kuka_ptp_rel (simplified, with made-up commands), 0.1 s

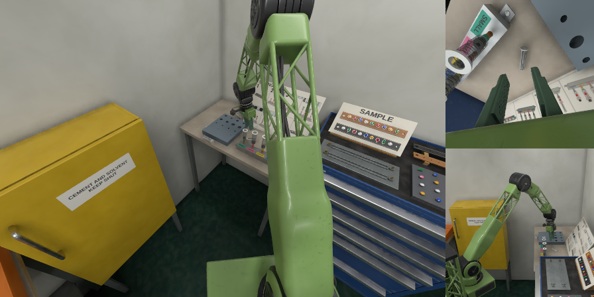R joints 0 41 103 -18 41 86, 842 -44 103, -6 -21 -98, 94 31 -12, 38. Torso joints 616. Base. Head -5 44. Camera 22 188 741, 72 -6 -69, -9 -100 0

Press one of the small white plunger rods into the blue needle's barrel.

PTP_REL {A1 -0.05, A2 1.02, A3 -0.21, A4 -0.19, A5 -0.31, A6 5.36}
